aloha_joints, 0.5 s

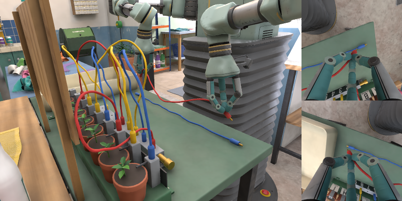R joints 100 45 -106 137 -130 111 157, 348 -234 123, 2 -21 -98, 21 96 -20, 2, tips 0 -8 145, 9 3 146, -9 3 146. L joints 94 41 -108 137 -135 110 163, 345 213 90, 3 22 -98, -21 96 21, 3, tips 0 8 146, 9 -4 146, -9 -4 147. Torso joints 329. Base. Camera 826 552 348, -51 -77 -38, -82 57 -5
[1.643, 0.712, -1.876, 2.393, -2.355, 1.920, 2.849, 0.02, 0.000, 0.008, 0.146, 0.009, -0.004, 0.146, -0.009, -0.004, 0.147, 1.737, 0.791, -1.854, 2.398, -2.263, 1.938, 2.746, 0.01, 0.000, -0.008, 0.145, 0.009, 0.003, 0.146, -0.009, 0.003, 0.146, 0.329, 0.000, 0.000, 0.000]

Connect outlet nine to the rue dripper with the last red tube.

[1.462, 0.758, -1.513, 2.222, -2.205, 1.516, 2.995, 0.00, 0.000, 0.004, 0.143, 0.002, -0.001, 0.142, -0.002, -0.001, 0.143, 1.616, 1.092, -1.528, 2.154, -1.920, 1.524, 2.570, 0.00, 0.000, -0.006, 0.143, 0.002, 0.001, 0.142, -0.002, 0.001, 0.143, 0.330, 0.000, 0.000, 0.000]
